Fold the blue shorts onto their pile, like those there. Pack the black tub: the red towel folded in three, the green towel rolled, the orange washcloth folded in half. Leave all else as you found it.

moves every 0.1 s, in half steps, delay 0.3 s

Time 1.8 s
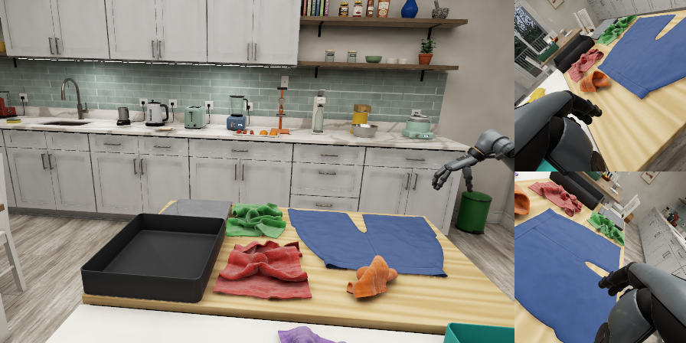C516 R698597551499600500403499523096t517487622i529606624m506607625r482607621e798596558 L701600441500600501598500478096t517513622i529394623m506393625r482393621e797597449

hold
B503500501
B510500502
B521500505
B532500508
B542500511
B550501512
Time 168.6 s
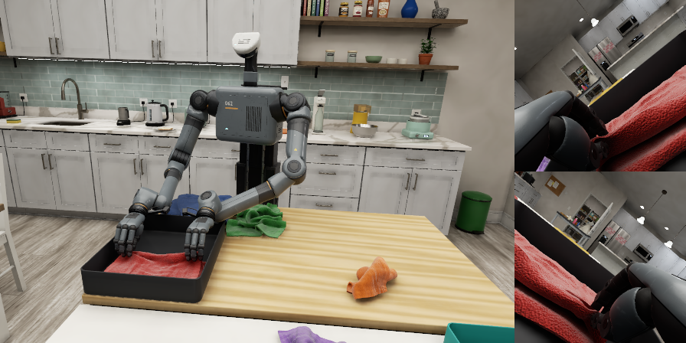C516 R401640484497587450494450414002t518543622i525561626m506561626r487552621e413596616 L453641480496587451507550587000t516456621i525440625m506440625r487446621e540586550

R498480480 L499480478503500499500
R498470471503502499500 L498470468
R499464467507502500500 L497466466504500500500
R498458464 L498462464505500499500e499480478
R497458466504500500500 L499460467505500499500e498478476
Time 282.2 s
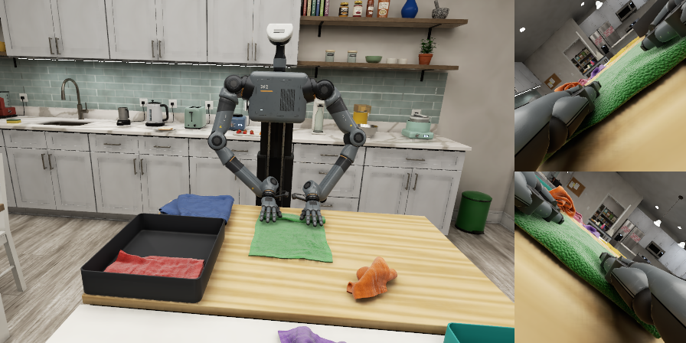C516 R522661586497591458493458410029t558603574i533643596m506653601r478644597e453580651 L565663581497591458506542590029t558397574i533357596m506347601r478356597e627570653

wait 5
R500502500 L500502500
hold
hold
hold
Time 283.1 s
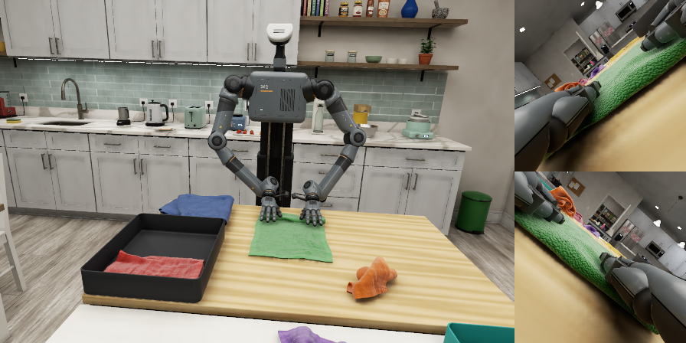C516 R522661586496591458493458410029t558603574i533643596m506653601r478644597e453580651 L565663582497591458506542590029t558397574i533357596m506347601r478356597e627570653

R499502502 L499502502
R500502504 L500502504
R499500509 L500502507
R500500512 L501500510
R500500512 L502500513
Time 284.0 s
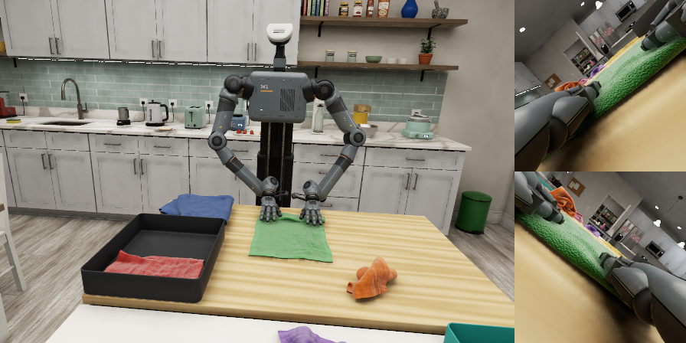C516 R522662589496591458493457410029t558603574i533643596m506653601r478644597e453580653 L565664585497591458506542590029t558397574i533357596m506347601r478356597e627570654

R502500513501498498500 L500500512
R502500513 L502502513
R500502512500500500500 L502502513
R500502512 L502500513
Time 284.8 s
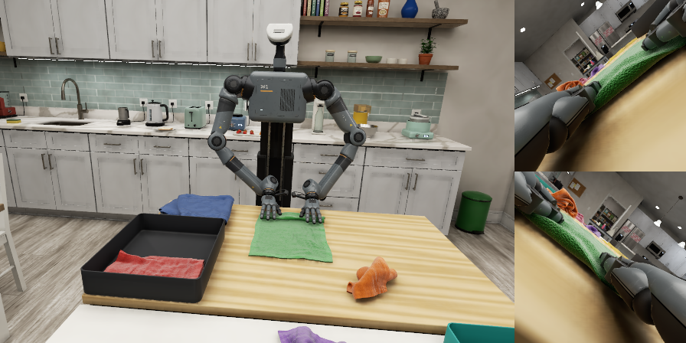C516 R522662594497591458494458410029t558603574i533643596m506653601r478644597e453581655 L566664590497591458506542590028t558397574i533357596m506347601r478356597e628570657

R501502510 L501500510499502502500t501501501
R501500510 L499500509
R500500507 L500502507500500500500
Lt499500500
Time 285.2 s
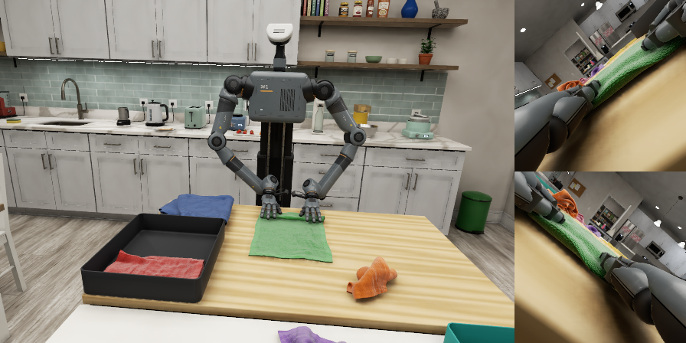C516 R523662596497591458494458410029t558603574i533643596m506652602r478644597e453581656 L566664592497590458507543590028t559397573i533357596m506347601r478356597e629569658

hold
L500500500
Rt500500501i500499501
hold
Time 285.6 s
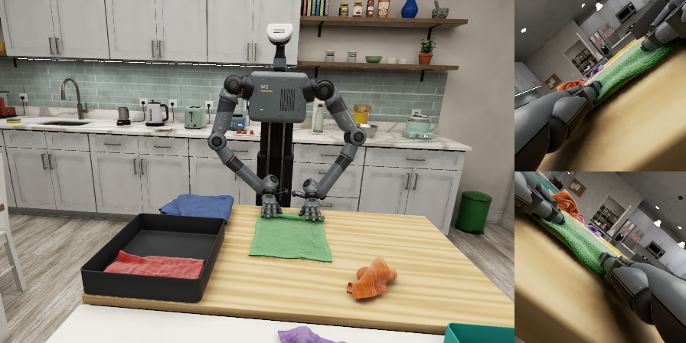C516 R523662597497591458494458410029t558603574i533643596m506652602r478644597e453581657 L566664593497590457507543590029t558397574i533357596m506347601r478356597e629569658

R499494502 L500494500
R499484502t499501500 L501484503
R500472500503500499500 L500472500503500499500
R501462498t501500500 L498462499504500500500
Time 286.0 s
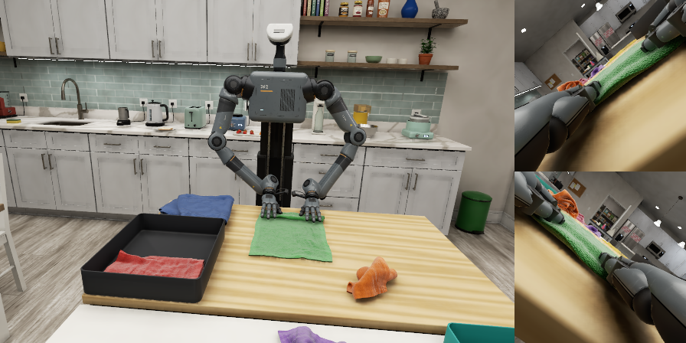C516 R523662597497591458494458410028t559603574i533643596m506652602r478644597e452581657 L566664593497590458507543590029t558397574i533357596m506347601r478356597e629569658

R499458497504500500500 L499456497505500499500
R499458495505500499500 L500456496505500499500
R498458492507500500500t497501500 L501458491507500500500
R499458490509500501500e480490491 L500458488510500499500
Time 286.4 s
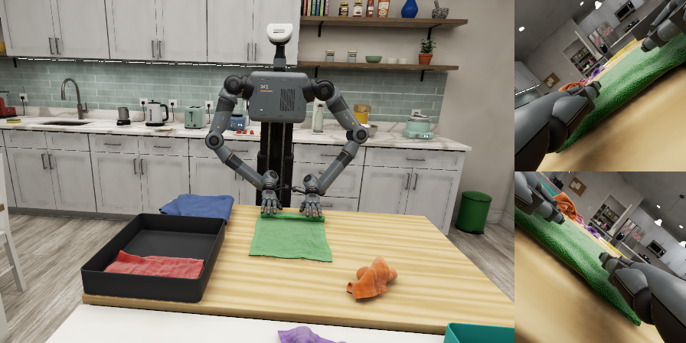C516 R523655597497592460494460409029t560602574i533642597m506652602r478644597e448580657 L566656593497592460507540591029t558397574i533357596m506347601r478356597e633565660

R499458486510500499500 L500458488512500500500
R497458485513500498500t501500500 L500456484513500498500
R496458484514500499500t501500500 L501456482514498499500e519478483
R495458481516502500500 L499458481517498498500
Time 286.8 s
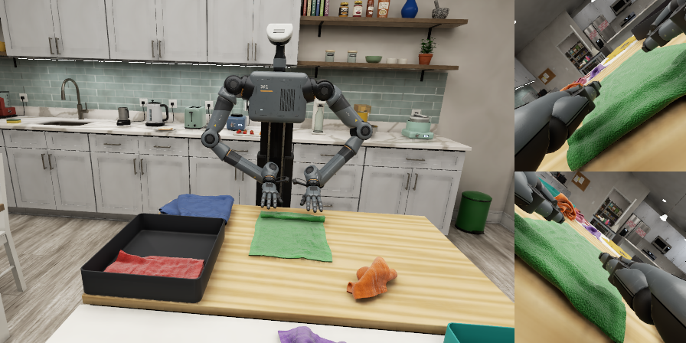C516 R522646595498594466493466406028t557603574i533642597m506652602r478644597e443577656 L566647591497594467507533594029t558397574i533357596m506347601r478356597e638561660

R498462480517500498500t501500500 L500462479517500498500
R498466480517500498500t501500500 L500466479515500497500
R497472482514500499500t499500500 L501470482513500498500
R498480487512500500500t498501500 L501478487510500499500
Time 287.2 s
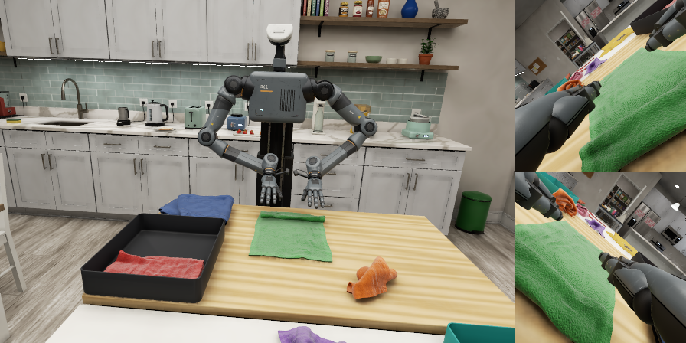C516 R522637592499597478493477403028t559603574i533642597m506652602r478644597e440576655 L566638588498598478507522597029t558397574i533357596m506347601r478356597e641556657

R498488492 L501486491507500500500
R499494497
R500498500500500500500t501500500
hold
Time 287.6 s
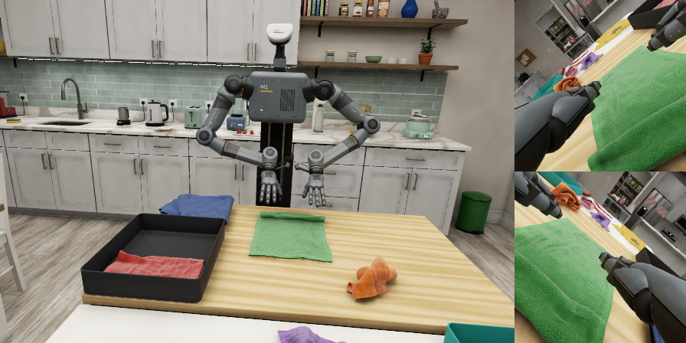C516 R521633589499599486493486401028t558603574i533642597m506652602r478644597e439575653 L566634585499599486508514599029t558397574i533357596m506347601r478356597e643554653

Rt499500500
Rt497501500 Lt503502501i500502502
Lt518519511i499509510m500506506r500502502
Rt499501500 Lt521547530i498517517m500517515r501510510
Lt499575544i496531523m500533520r502517514
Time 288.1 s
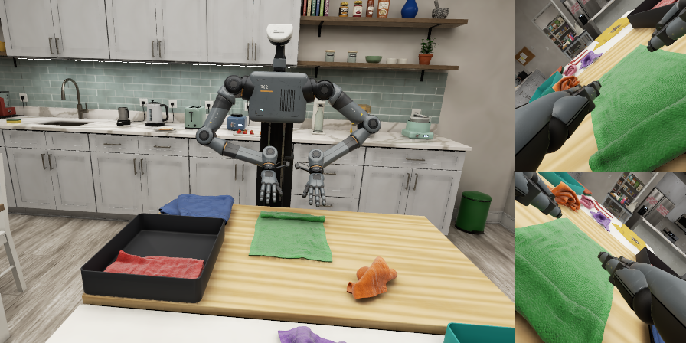C516 R521632589499599486493486401028t559603574i533642597m506652602r478644597e439575653 L566633585499599486508514599029t559397574i533358597m506347601r478356597e643554653

Lt457589539i497524516m500532516r503530519
Rt498501500 Lt441572520i498517509m500528508r502521512
Rt496501500 Lt459542504i499508504r502516507
Lt482519497m500507501r501509503
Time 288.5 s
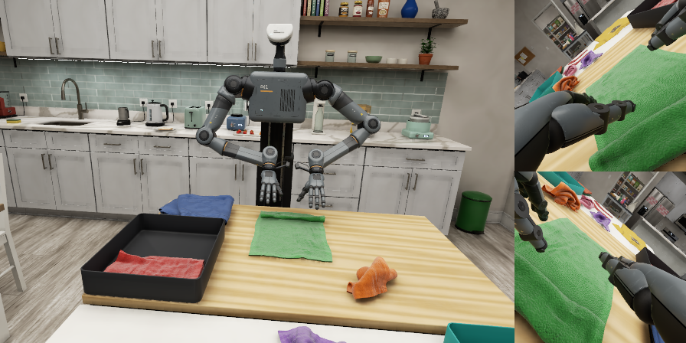C516 R521632589499599486493486401028t559603574i533642597m506652602r478644597e439575653 L566633585499599486508514599072t564470619i530386620m506378622r480375613e643554653

Rt501500500 Lt491507498
Rt505497501i500499502 Lt493503499
Rt520481511i499491510m500494506r500498502
Rt522453529i498480518m500483514r501489510
